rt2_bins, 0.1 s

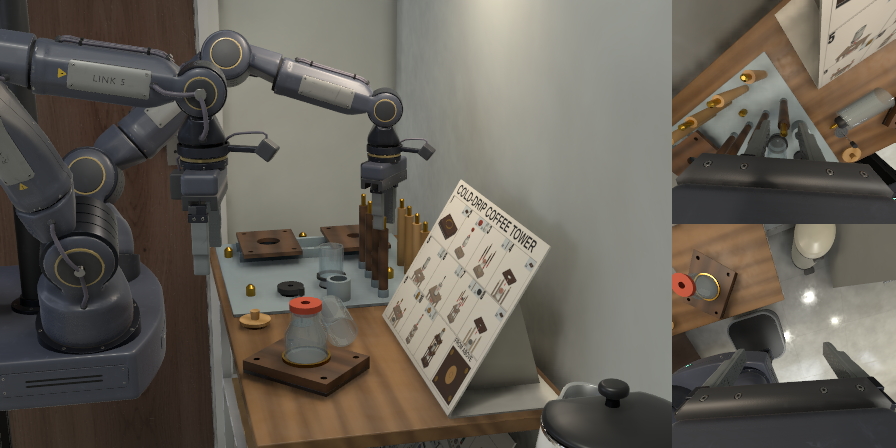R 241 -335 293, 0 0 -100, -20 -98 0, 110. L 615 181 168, 0 -1 -100, -64 -77 1, 39. Base. Camera 172 -1631 712, 18 94 -28, 98 -19 -1

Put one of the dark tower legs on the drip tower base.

0 128 128 128 128 128 128 0 128 128 119 128 128 128 165 128 128 128
